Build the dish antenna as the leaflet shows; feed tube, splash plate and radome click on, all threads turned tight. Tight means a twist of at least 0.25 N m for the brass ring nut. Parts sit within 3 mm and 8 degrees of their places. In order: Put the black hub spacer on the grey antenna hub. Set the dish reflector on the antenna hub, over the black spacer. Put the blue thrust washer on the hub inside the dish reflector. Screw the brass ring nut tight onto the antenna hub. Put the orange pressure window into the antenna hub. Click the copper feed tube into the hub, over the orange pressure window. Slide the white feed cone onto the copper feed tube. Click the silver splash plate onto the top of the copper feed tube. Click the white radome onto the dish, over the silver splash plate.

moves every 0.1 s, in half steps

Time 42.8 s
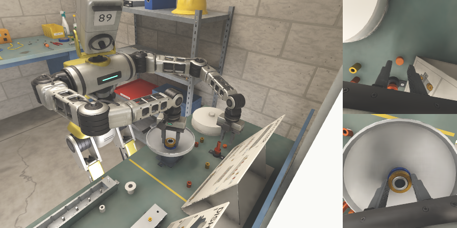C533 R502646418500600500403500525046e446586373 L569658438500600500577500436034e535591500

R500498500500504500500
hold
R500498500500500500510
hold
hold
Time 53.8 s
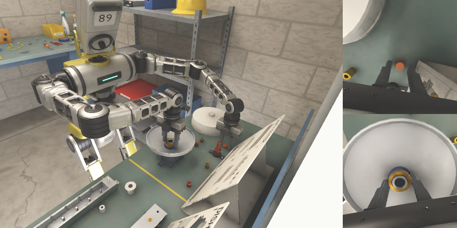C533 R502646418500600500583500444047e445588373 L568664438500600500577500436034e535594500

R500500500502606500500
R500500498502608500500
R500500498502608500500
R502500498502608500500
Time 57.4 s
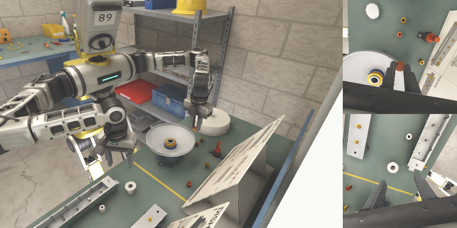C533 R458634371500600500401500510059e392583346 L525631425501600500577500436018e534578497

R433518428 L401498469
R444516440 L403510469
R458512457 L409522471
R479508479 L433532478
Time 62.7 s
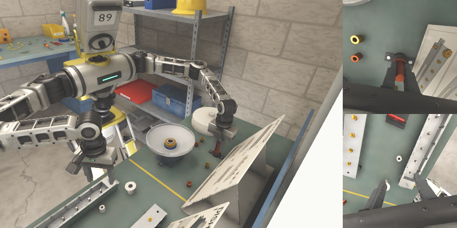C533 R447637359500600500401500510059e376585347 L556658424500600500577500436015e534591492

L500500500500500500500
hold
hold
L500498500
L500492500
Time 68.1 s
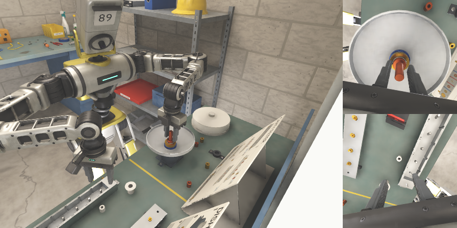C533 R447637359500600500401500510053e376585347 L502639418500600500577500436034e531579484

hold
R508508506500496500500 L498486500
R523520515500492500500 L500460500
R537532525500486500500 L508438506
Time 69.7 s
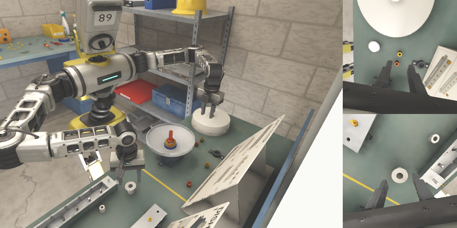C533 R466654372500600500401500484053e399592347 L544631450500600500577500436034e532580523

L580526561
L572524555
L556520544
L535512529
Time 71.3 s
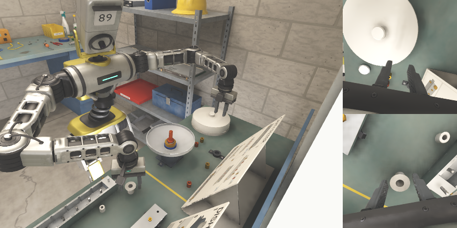C533 R466662372500600500401500484053e399595347 L563637465500600500577500436034e530584530

R500500500
R500500500500500500482
hold
hold
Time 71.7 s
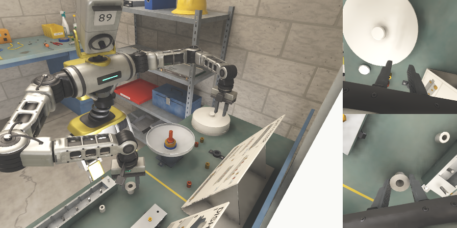C533 R466662372500600500401500485039e399595347 L563637465500600500577500436034e530584530

hold
R500498500
R500496500
R502482502
R504462504
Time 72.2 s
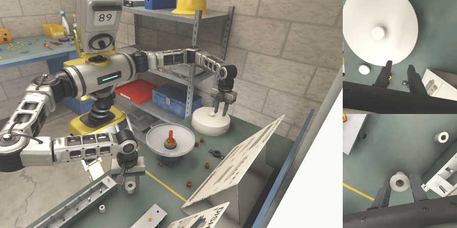C533 R466661372500600500401500485039e399595347 L563637465500600500577500436034e530584530

R512440514
R523422529
R534416543
R540420553
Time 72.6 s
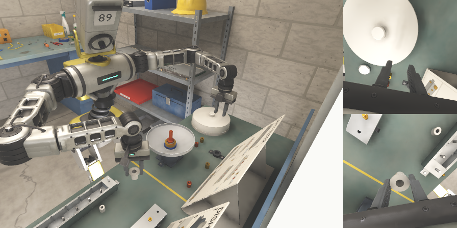C533 R470647376500600500401500485039e405589348 L563637465500600500577500436034e530584530

R544428558
R548432562
R552438566e575460535
R554444568
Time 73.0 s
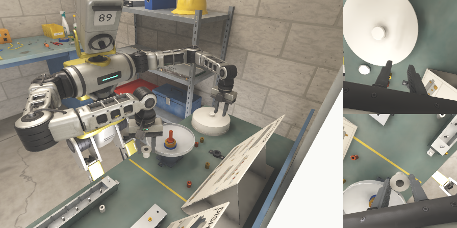C533 R479632389500600500401500485039e420581353 L563637465500600500577500436034e530584530

R555450570
R557454572
R559462576
R561472578
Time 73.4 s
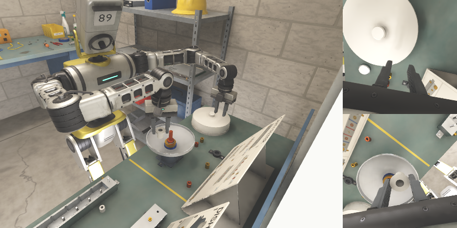C533 R493621407500600500401500485039e435575364 L563637465500600500577500436034e530584530

R552490568
R538512549
R523522525
R508514510
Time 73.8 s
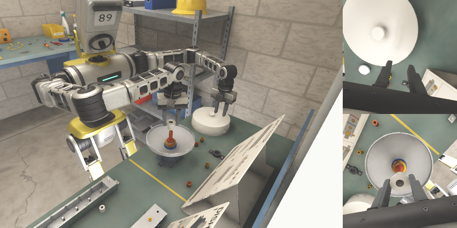C533 R502621418500600500401500485039e445574374 L563637465500600500577500436034e530584530

hold
hold
hold
R502506498
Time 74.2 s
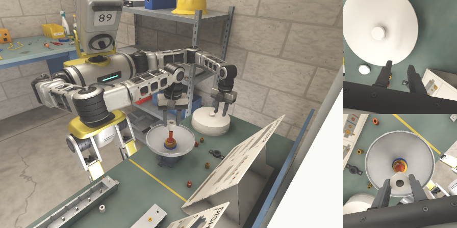C533 R502622418500600500401500485039e445575374 L563637465500600500577500436034e530584530

R502512498
R500518498
R500524500
R500536500
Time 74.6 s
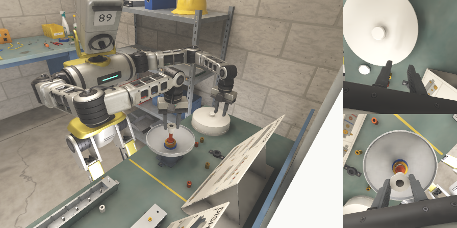C533 R502626418500600500401500485039e445576374 L563637465500600500577500436034e530584530

R500546500
R500546500
R500540500
R500522500
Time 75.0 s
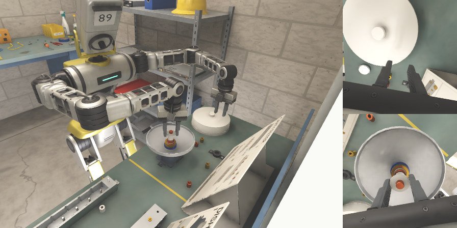C533 R502635418500600500401500484038e445581373 L563637465500600500577500436034e530584530

hold
hold
R500502500500500500515 L500502500500500500526
hold
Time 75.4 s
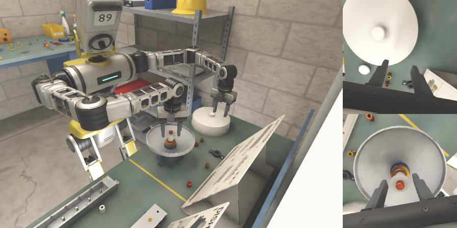C533 R502636418500600500401500484053e445581373 L563637465500600500577500436060e530584530

L500500500
hold
R500484498 L488504498
R498460496 L464514497
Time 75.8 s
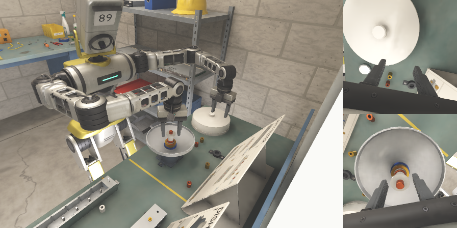C533 R502633417500600500401500485053e445581373 L561638465500600500577500436060e530584530

R485442483 L438526498
R463442461 L418534497e491502522
R444456442 L406538495
R433478428 L404540495
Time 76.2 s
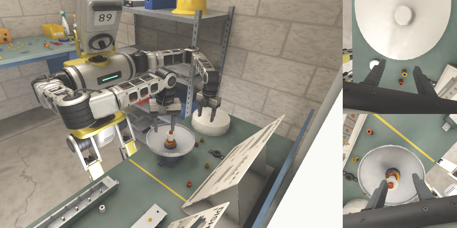C533 R493623408501600500401501485053e438576366 L543645464500600500577500436060e529585534

R429496424 L406546497
R429506424 L410548497
R429514424 L424546497
R431518424 L444544498
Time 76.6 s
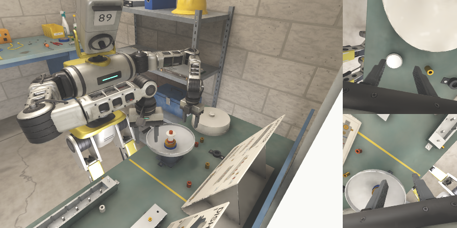C533 R478624392501600500401501484053e420577354 L526655464500600500577500436060e528588535

R431520426 L468532497
R431522426 L486514498
R431526426
R431528426
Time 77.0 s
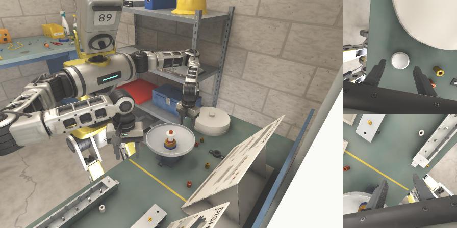C533 R465629378501600500401501484053e400582347 L522658464500600500577500436060e529590534

R431528428 L502500500
R433530428
R440528436
R452524450
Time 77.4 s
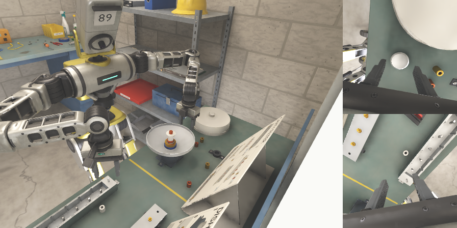C533 R450636362500600500401501485053e381586346 L523658464500600500577500436060e529590534

R471514467
R488506486
R498502496
R500500500
hold
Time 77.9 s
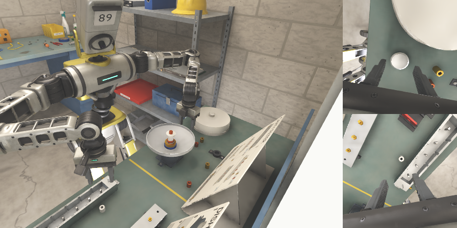C533 R447637359500600500401500484053e376587347 L523658464500600500577500436060e529590534

L500510500
L500528502
L500540502
L500538500
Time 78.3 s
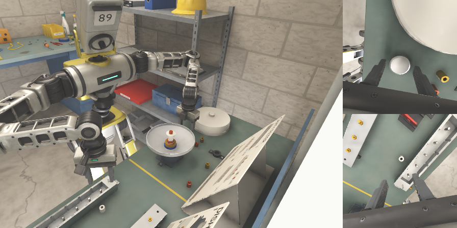C533 R447637359500600500401500484053e376587347 L523664464500600500577500436060e529591534

L500526500
L500512500
hold
hold
L500500500500500500460
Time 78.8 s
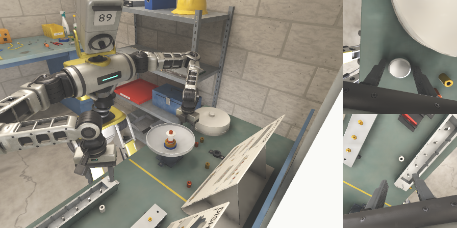C533 R447637359500600500401500484053e376587347 L523666464500600500577500436060e529592533

L500500500500500500460
L500500500500500500460
L500500500500500500490
L500500500500500500490
L500498500500500500490
L500492500
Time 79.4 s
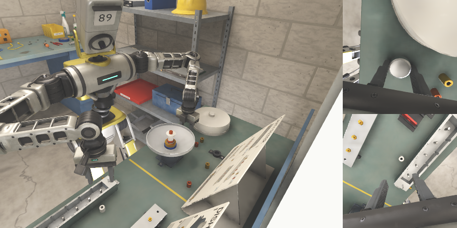C533 R447637359500600500401500484053e376587347 L523666464500600500577500436045e529592533

L498472498
L498450496
L494424486e504472494
Re500496502 L489410476e507464482
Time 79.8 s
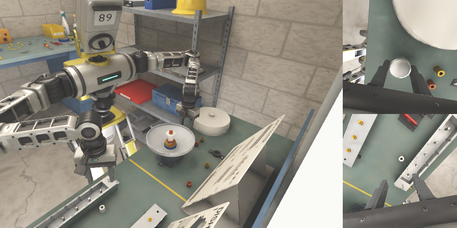C533 R447637359500600500401500484053e376587347 L522656463500600500577500436045e529589534

L485408465
L478414455
L474420443
L472428435
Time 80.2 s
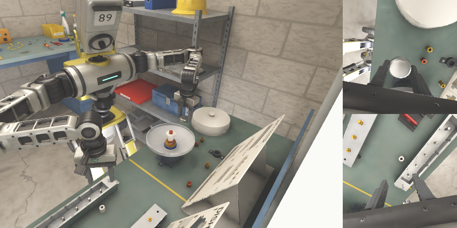C533 R447637359500600500401500485053e376586347 L518638453500600500577500436045e532582524

L469436427
L465442423500500500500e507464412
L463452419e499460406
L461462415
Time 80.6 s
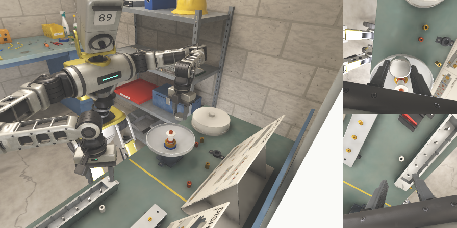C533 R447637359500600500401500484053e376586347 L510625437500600500577500436045e534574505

L461478411
L463492413
L472514435
L483528461
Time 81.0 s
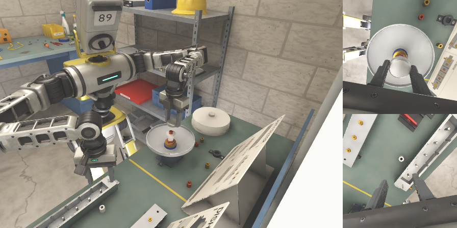C533 R447637359500600500401500484053e376586347 L503623420500600501577500436045e531572486

L493524484
hold
hold
hold
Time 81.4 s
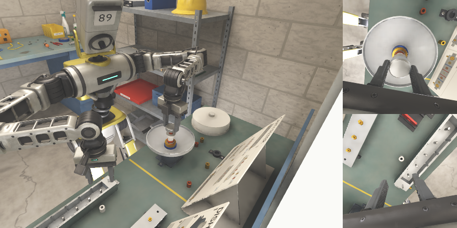C533 R447637359500600500401500484053e376586347 L502626418500600500577500436045e530573484

L500506502
L500512502
L502518502
L502520500
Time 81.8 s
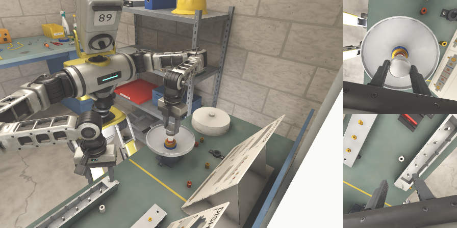C533 R447637359500600500401500485053e376586347 L502629418500600500577500436045e531575484

L500522500
L500522500
L500522500
L500524500
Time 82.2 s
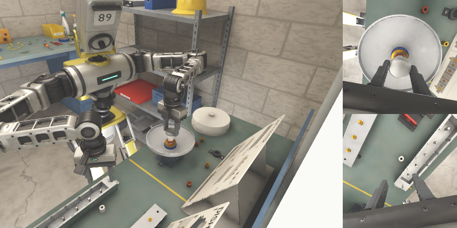C533 R447637359500600500401500485053e376586347 L502632418501600499577499436045e531576484

L500528502
L500532502e500506498
hold
hold
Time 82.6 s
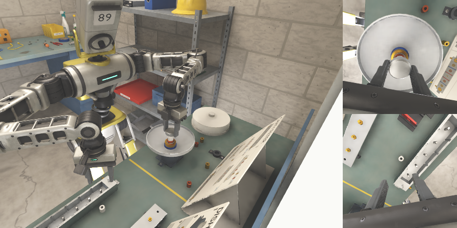C533 R447637359500600500401500484053e376586347 L502632418501600499577499436045e531576484

hold
L502516502
L502506502
L500500502
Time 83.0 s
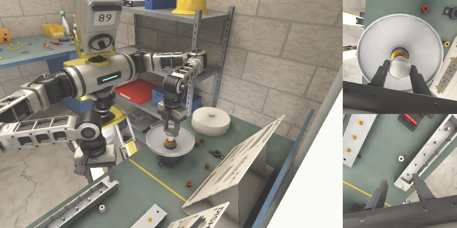C533 R447637359500600500401500485053e376587347 L502633418500600499577499436044e531576484

L500496502
hold
hold
L500496502502500500516
hold
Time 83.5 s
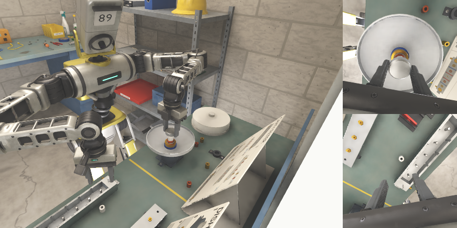C533 R447637359500600500401500485053e376586347 L502632418500600500577499436060e531576484

hold
hold
L504488502
L508464510
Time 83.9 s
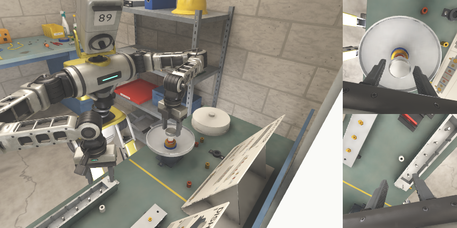C533 R447637359500600500401500484053e376586347 L502630418500600500577500436060e531575484

L525456529
L548472558
L565494578
L569508586e512514604
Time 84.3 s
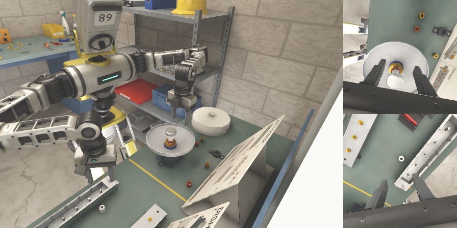C533 R447637359500600500401500484053e376586347 L511625429500600500577500436060e533574497

L569516584e504512600
L567518584
L567520582
L569524582
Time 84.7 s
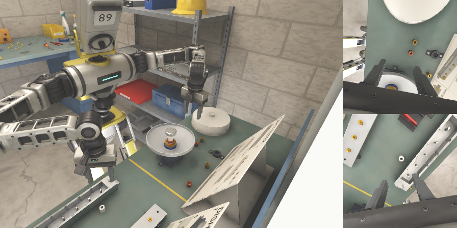C533 R447637359500600500401500485053e376586347 L526629447500600500577500436060e533578519

L569526582
L567528582
L567528582
L567528582
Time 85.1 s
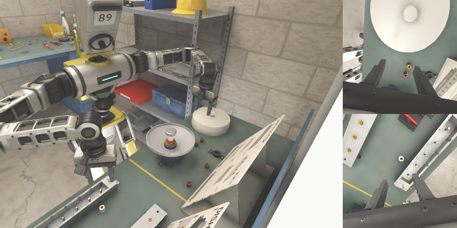C533 R447637359500600500401500485053e376586347 L540634464500600500577500436060e528583535

L567530582
L567530580
L561526572
L548522556
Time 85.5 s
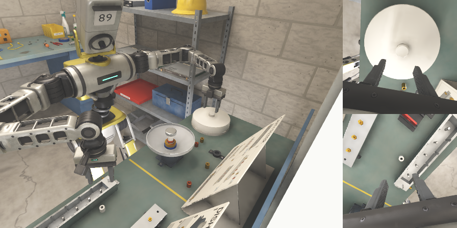C533 R447637359500600500401500485053e376586347 L556641483500600500577500436060e523587546

L531514537
L515506515
hold
hold
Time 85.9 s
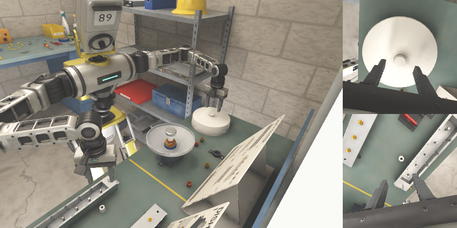C533 R447637359500600500401500485053e376586347 L559643486500600500577500436060e521587548

hold
hold
L500522500500500500492
L500542500
Re500500502 L498546500e502500498
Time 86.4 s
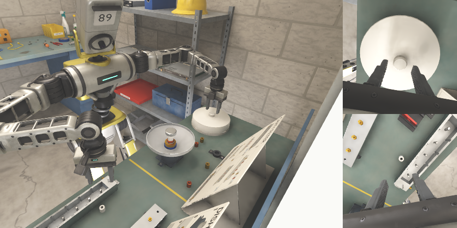C533 R447637359500600500401500484053e376586347 L558647486500600500577500436052e521588548

L500536498
L500520498
hold
hold
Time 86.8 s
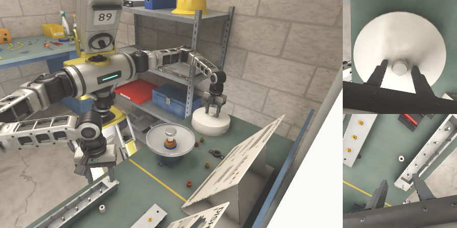C533 R447637359500600500401500484053e376586347 L558652486500600500577500436052e522588547

hold
L500500500500500500460
L500500500500500500460
L500500500500500500460
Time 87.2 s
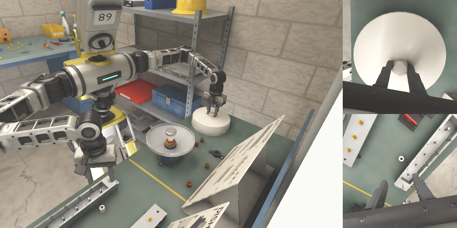C533 R447637359500600500401500484053e376586347 L558652486500600500577500436033e522588547

L500500500500500500490
L500498500500500500490
L500496500500500500490
L500482500
L498460498
L490436488
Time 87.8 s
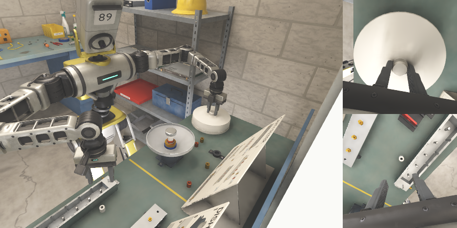C533 R447637359500600500401500485053e376586347 L558648486500600500577500436033e521587547

L479416475
L469412461
L460418449
L452428442e521474461
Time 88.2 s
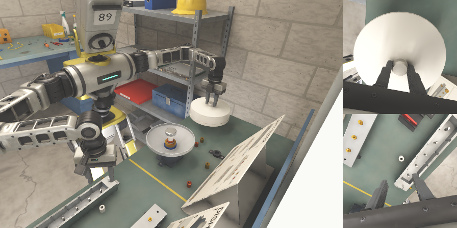C533 R447637359500600500401500485053e376586347 L552630478501600500577500436033e524584544

L448436438e521470459
L444442434
L441450428
L439456426
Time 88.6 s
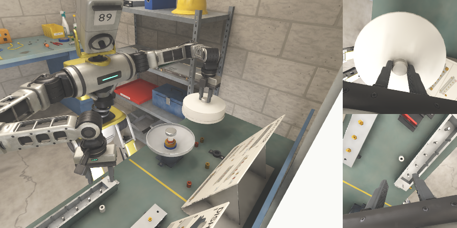C533 R447637359500600500401500484053e376586347 L540618464501600500577500436033e528578533

L439460426
L437466424e514464429
L435472422
L435476420
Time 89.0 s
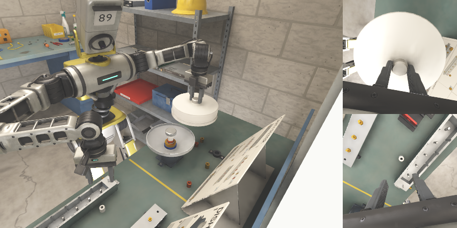C533 R447637359500600500401500484053e376587347 L527611448501600501577500436033e532571518

L435482420
L435490420
L433500420e493482414
L435512422e487482416
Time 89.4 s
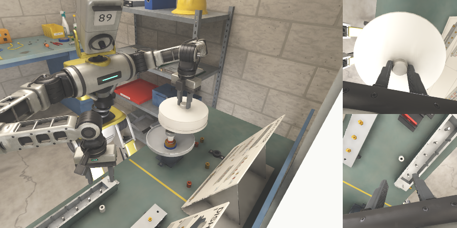C533 R447637359500600500401500484053e376587347 L514608433501600501577500436033e531567498

L439528426
L452542442
L471550465
L488540486498500502500
